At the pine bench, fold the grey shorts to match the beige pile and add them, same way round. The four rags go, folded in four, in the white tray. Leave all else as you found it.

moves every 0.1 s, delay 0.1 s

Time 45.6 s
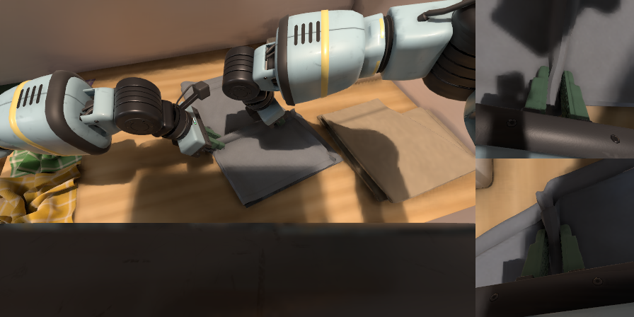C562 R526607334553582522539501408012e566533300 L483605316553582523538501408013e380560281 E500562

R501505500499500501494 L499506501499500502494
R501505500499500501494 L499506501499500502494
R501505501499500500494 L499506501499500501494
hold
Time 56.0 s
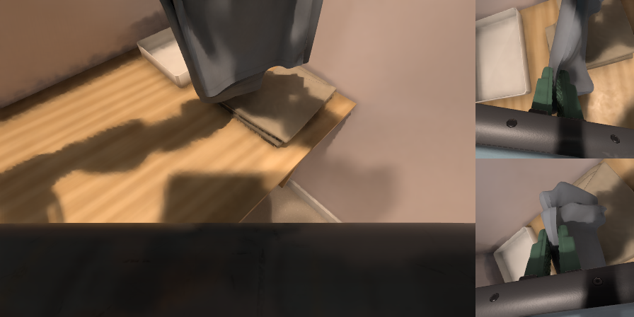C562 R519531356538576552538539416011e564497288 L477530337538576553538539416008e389520286 E500562

R499499533504493503500 L509499525505491503500
R497498532504493503500 L507498523505492503500
R496498531505492503500e496506504 L505498522505492503500
R496498532506492503500e497506503 L503499521505491503500
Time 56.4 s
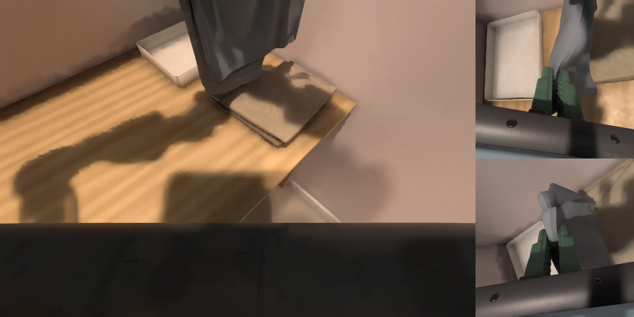C562 R518531370529575559545544422011e562501290 L480530348527574562546546424008e397518289 E500562

R496498532506491503500e496508505 L502499520505491504500
R494499531505490503500e495509505 L501498518505491503500
R493498531505490504500 L499498517505492503500
R492498529506491504500 L497499515505492503500
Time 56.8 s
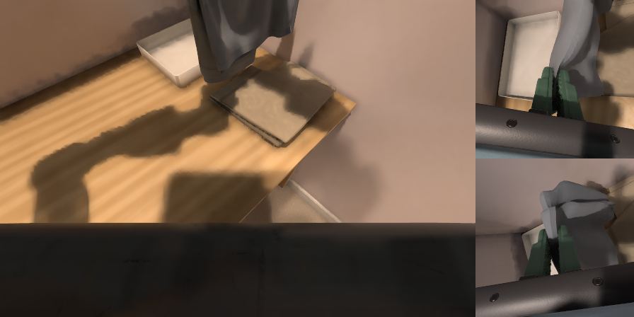C562 R515530385515571568553552433011e559506293 L481530357514570570554554435007e405515292 E500562

R491498527506491504500 L495499514505491503500
R489500525506491504500 L493501513505492504500
R488503524507492504500 L491504512505494505500e503498500
R489512520506496505500 L491512510505497505500e499501500
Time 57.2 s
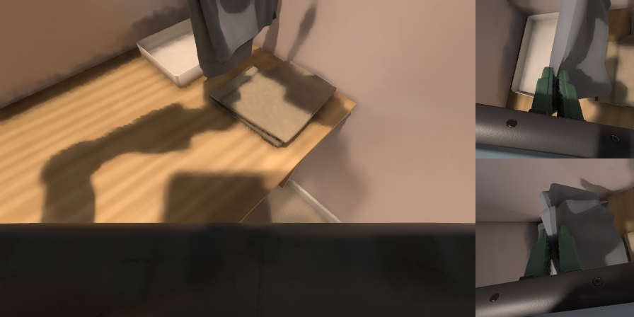C562 R512531395504567574557560444011e556510294 L478530362503566575557560445007e408514293 E500562

R491518515505499505500 L493518508505499504500
R496513509 L495514505
hold
R501499500
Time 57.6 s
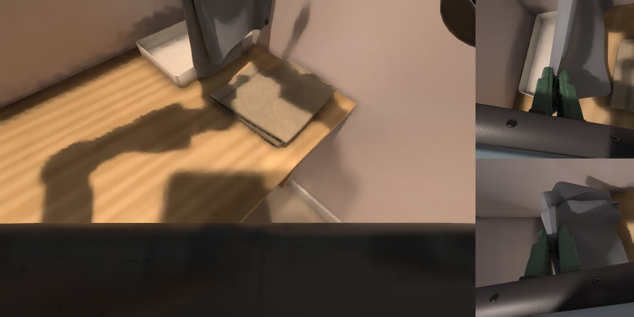C562 R508536401498562578556565449011e554515296 L476536365499562578555566449007e407516293 E500562

hold
hold
hold
hold
